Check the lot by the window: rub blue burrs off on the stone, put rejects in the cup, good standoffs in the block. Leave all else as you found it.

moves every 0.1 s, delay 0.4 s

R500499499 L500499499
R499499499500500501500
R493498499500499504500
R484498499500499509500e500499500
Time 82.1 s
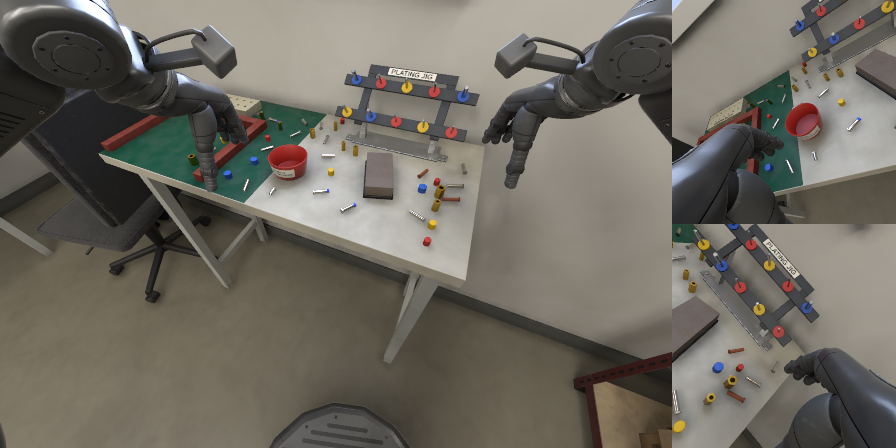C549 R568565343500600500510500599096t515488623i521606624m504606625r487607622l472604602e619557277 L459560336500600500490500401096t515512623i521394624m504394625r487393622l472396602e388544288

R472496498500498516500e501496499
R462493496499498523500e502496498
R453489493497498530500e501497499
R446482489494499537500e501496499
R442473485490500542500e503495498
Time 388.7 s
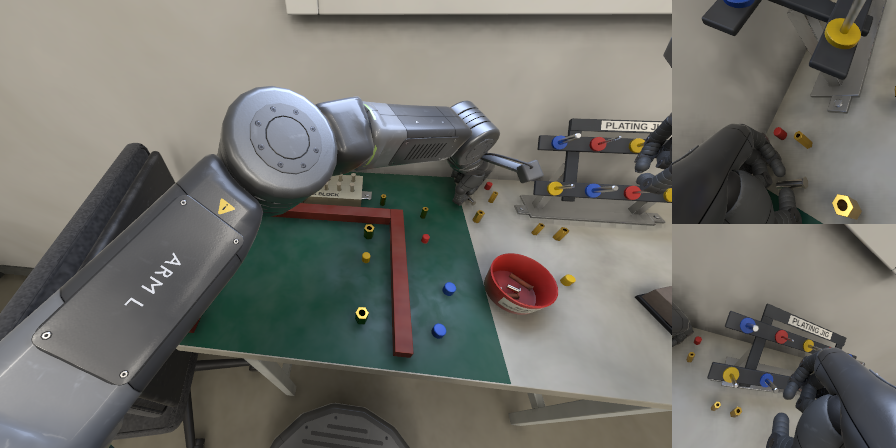C549 R605561323500600500552500585007t518531606i518563608m507544574r490540566l479539559e635528237 L571603358500600500428500431005t518468606i518439608m506456574r490460566l478461559e486536303

Lt500499499i500501499
Lt501496497i501503497m500500497r500500497l501499498
Lt501494497i501504497
L498499499m500500497r500500497l501500497
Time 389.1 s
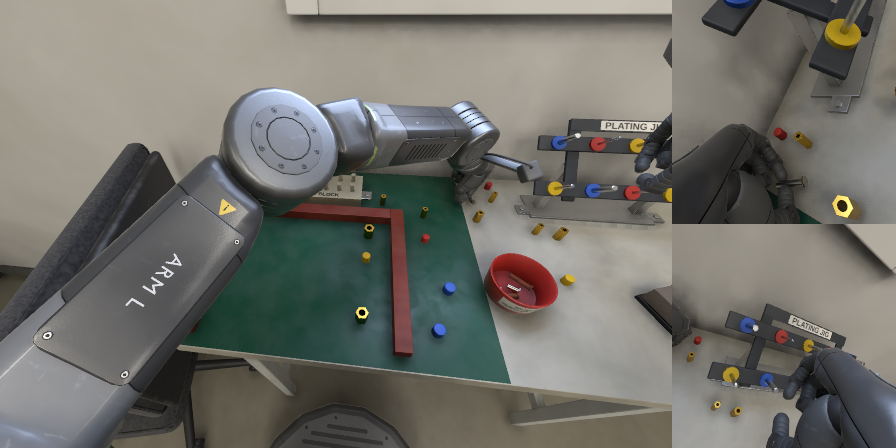C549 R605561323500600500552500585007t518531606i518563608m507544574r490540566l479539559e635528237 L571603358500600500428501431000t517465607i519445608m506456574r490460566l478461559e487536303

L498497499i500505499m500500497r500500497l500500498
R498499499t500497500i500503500 L498495499m500500497r500500497l500500498e498505502
R491499501502499502500 L496491499499500499500t500496499i501505498m500500497r500500497l500500498
R480499503503497504500 L492488498498498498500t500495498i501506497m500500497r500500497l500499498
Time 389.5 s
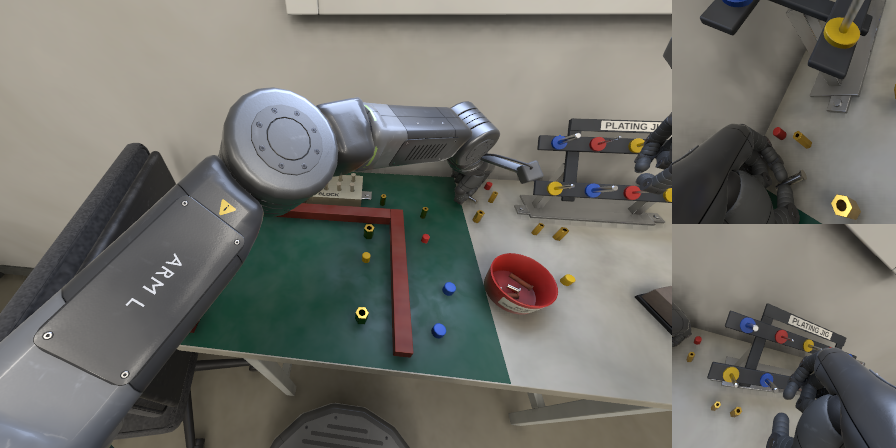C549 R605561323500600500552500585007t518531606i518563608m507544574r490540566l479539559e635528237 L571603358500600500428500431000t518464605i519445607m506456572r490460564l479460558e487537303

R464500507505495507500 L481485496496495496500m500500497l500499498e474489510
R451500510507493509500 L469482493493491493500m500500497r500499498l500499498e456487516
R439500513508491512500 L455481492490487488500e437488520
R434501514509490514500 L446480490488485485500m500499498r500499498l500499498e429484515
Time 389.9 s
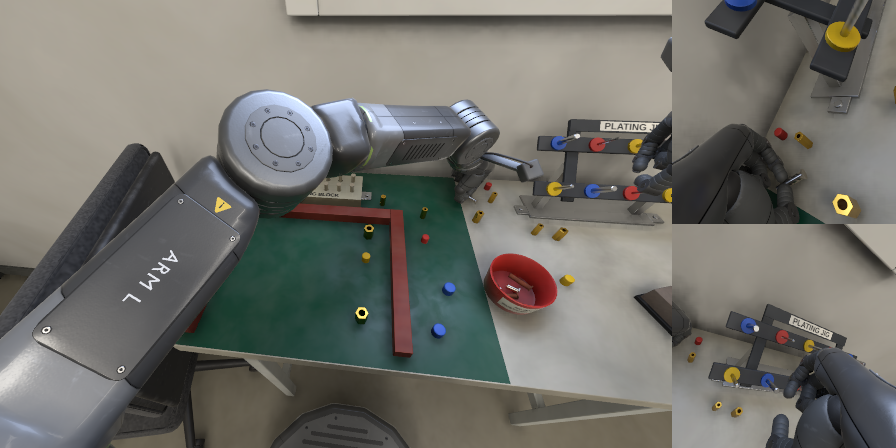C549 R604561323499600501552500586010t518529606i518565608m507544574r490540566l479539559e635528237 L571602358500600500428500431000t518464605i519446608m506456568r490460560l479460555e485537304

R432502514508491515500 L441480488487484483500e423482507
R433501513508491515500 L440479487488483482500e425480498
R433501514508490516500 L439480486489482481500t500495498m500500499r499498499e424483491
R433501514507490516500 L439481486490483480500e427488485
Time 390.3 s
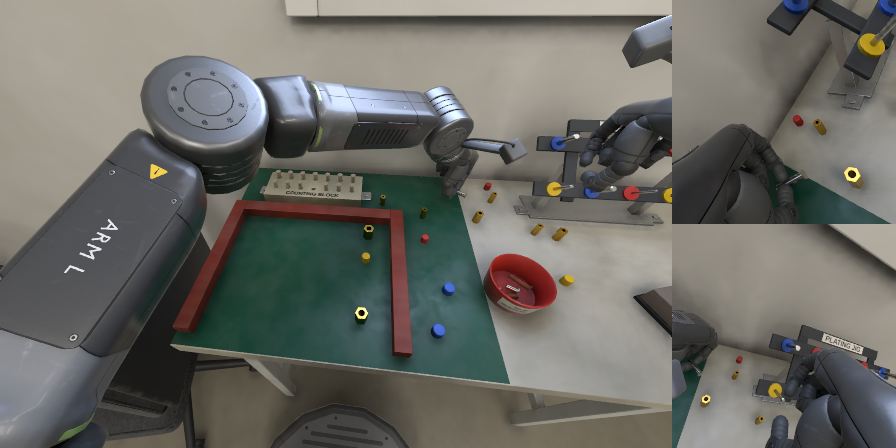C549 R585561328487599509544498590011t518528606i518566608m507544574r490540566l479539559e633526242 L560596356511599492436501423000t518464606i519446608m506456565r490459558l478459553e468531309

R432501515506491516500 L439482487491483480500e427496480
R432502515506491516500 L440482487492483480500e424509476
R434503514505492516500 L445483488493484481500e430521475
R439504513504492515500 L452485489495486483500e440524474
